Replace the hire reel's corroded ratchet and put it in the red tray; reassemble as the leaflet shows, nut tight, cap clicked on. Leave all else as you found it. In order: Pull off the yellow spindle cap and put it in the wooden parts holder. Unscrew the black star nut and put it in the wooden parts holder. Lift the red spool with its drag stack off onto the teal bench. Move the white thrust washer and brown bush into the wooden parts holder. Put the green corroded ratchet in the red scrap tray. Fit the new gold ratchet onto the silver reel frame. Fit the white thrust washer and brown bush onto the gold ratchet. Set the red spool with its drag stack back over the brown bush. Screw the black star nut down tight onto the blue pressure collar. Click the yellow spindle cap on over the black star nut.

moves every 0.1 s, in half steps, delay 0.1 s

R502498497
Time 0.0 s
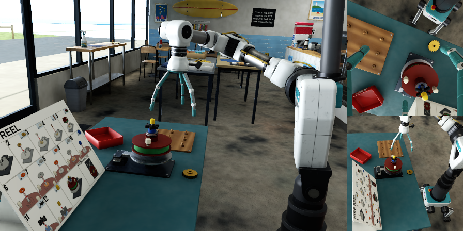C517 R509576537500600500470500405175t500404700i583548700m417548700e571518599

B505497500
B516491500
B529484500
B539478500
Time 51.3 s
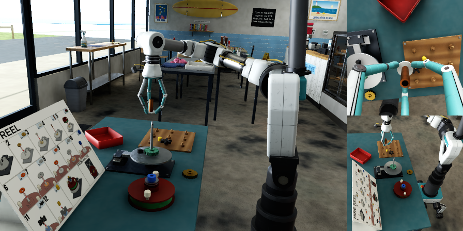C517 R483590565500600500571500570032t500478699i519511699m481511699e552530620

R499618533e517550517
R501608520
R501590508
R500568503
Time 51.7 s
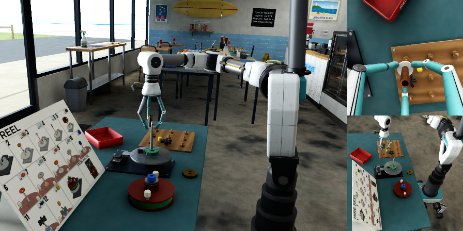C517 R482611573500600500571500570032t500478699i519511699m481511699e555539623

R501542498
R501520498
hold
hold
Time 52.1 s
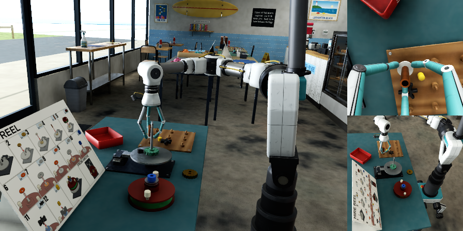C517 R482621574500600500571500570032t500478699i519511699m481511699e555543623

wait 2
R502498497
R503500495
R502504497
R501506498
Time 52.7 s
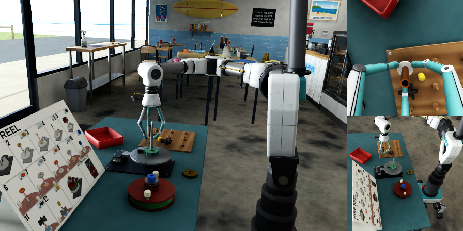C517 R482622573500600500571500570032t500478699i519511699m481511699e556543624

R501508498
R501508498
R502510497
R501510498
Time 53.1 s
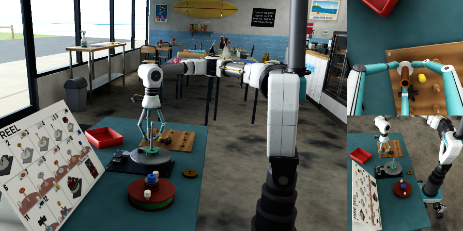C517 R482624573500600500571500570032t500478699i519511699m481511699e556544624

R501510498
R500508497m511496497
hold
hold
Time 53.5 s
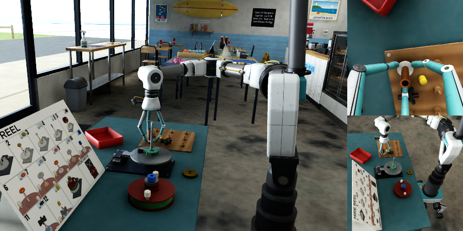C517 R482626573500600500571500570032t500478699i520511699m481511699e555545623

R501498498
hold
Ri489495497m509494497
R502498497t500506499i491496498m507495498
Rt500502499i497498499m503498499
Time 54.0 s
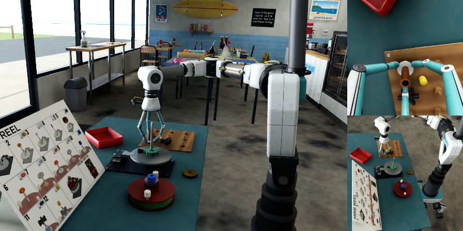C517 R482626573500600500571500570032t500478699i519511699m481511699e555545623

Rt500499500i501500500m500501500
R501498498t500499500i501500500m499501500
Rt500498500i502501500m499501500
Rt500498500i502501500m498502500
Rt500496500i504502500m496503500
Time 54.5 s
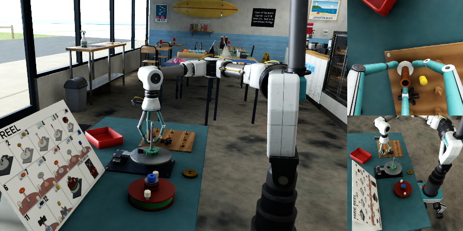C517 R482626573500600500571500570036t500475699i522512699m479512700e555545623

Rt500496500i503502500m496502500
Rm497501500
Ri501501500
R501496498m499500500
R501482498
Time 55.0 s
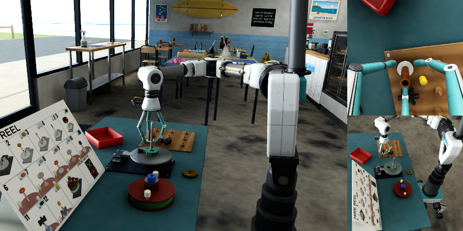C517 R482626573500600500571500570045t500471699i525514699m475515700e555545623

R502464497
R502432497
R501406496
R501382488
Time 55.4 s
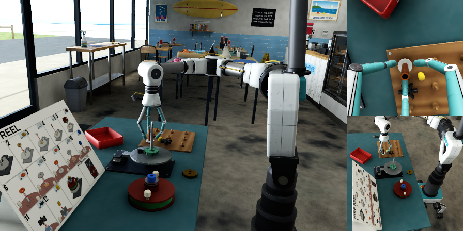C517 R482619573499600500571500570046t500471699i525515699m475515700e556543624

R503372478e492442490
R506376453
R506384429t500497501i502501500m498501500
R509404404t500491501i507504500m493504500
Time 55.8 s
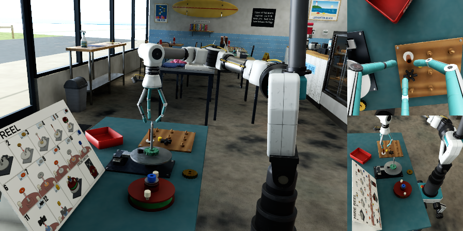C517 R483598569499600500571501570046t500471699i525515699m475515700e555534622

R509416389t500489500i509505500m491505500
R511428380i507504500
R512438374m496502500
R512446372e444464437
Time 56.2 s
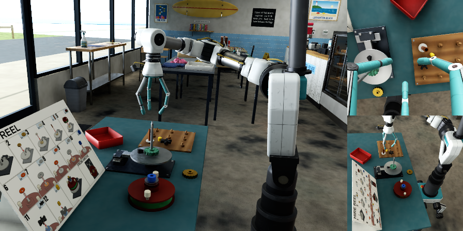C517 R484582547499600500571500570067t500460699i534520699m466520700e543525611

R511454369e443462428
R511466373
R512480379498502499500
R511506405
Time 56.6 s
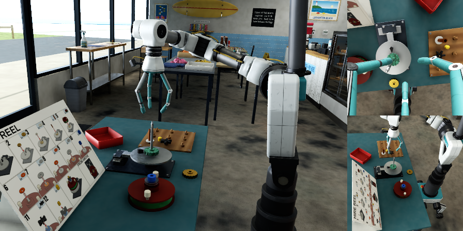C517 R486576528500600501571500570068t500459699i535520699m465520700e536519601

R507530434
R504562466
R501586484
R502602494
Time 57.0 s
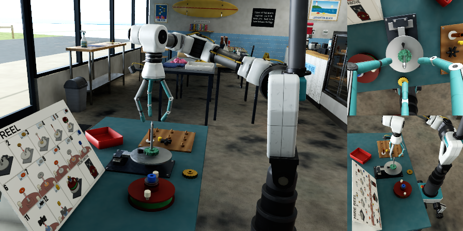C517 R487583517500600500572500569068t500459699i535520699m465520700e530520594

R502608497
R501610498
R501606498
R501590498
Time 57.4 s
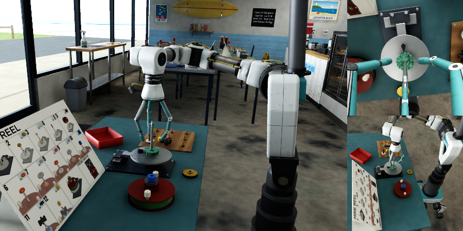C517 R487602517500600500572500569068t500459699i535520699m465520700e528530595

R502566497
R504538498
hold
R501504498
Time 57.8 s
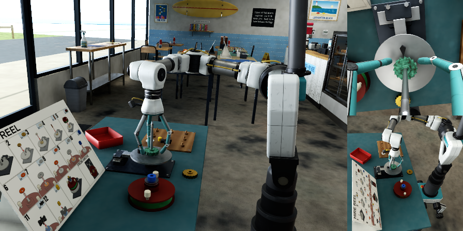C517 R487613517500600500572500569068t500459699i535520699m465520700e528537596

hold
Rt500502500i498499500m502499500
Rt500508500i493496500m507496500
Rt500512500i490495500m510494500
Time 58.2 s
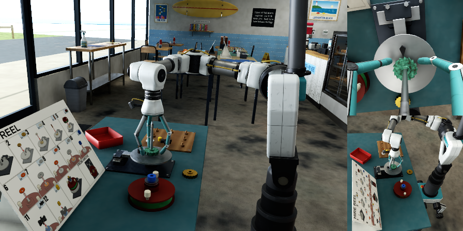C517 R487614517500600500572500569065t500461699i534519699m466519700e528538596

Rt500505500i494497499m506496499
Rt500511497i485491496m515491496
Rt500518495i476486492m525486492
Rt500520494i474485491m527485491
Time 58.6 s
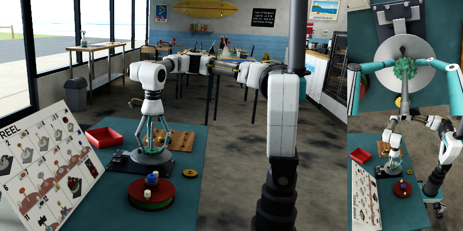C517 R487614517500600500572500569051t500468699i528516699m472516699e528538596

Rt500519495i474485492
hold
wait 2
R501480498
R501458498
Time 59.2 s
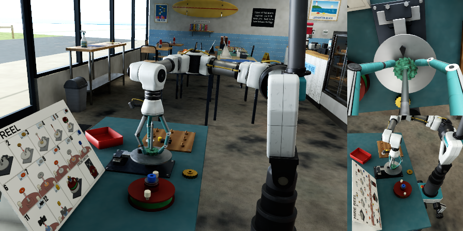C517 R487614517500600500572500569050t500469698i527516699m473516699e528538596

R501424498e506458499
R502398497
R502376497
R502366497
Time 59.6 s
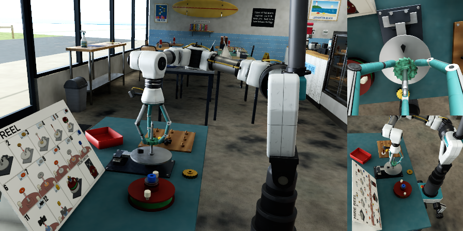C517 R487601517500600500572500569050t500469698i527516699m473516699e529532596

R500368500
R495378504
R485404519
R468434536500502500500
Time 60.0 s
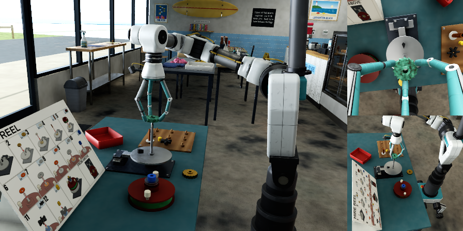C517 R486579518500600500572500569050t500469698i527516699m473516699e530521594

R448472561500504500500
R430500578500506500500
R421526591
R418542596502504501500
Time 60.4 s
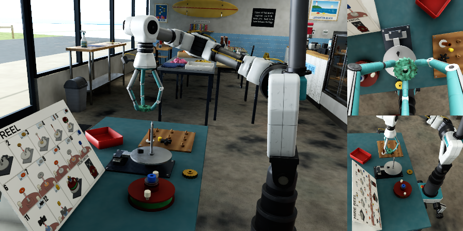C517 R477574528500600499574500568050t500470698i527516699m473516699e532519596

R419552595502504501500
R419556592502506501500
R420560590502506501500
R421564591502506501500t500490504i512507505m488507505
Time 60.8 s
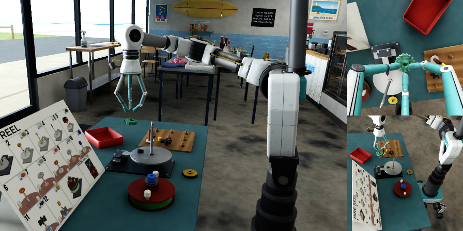C517 R462583545501600499575500566007t500485694i506504693m494504692e532524598

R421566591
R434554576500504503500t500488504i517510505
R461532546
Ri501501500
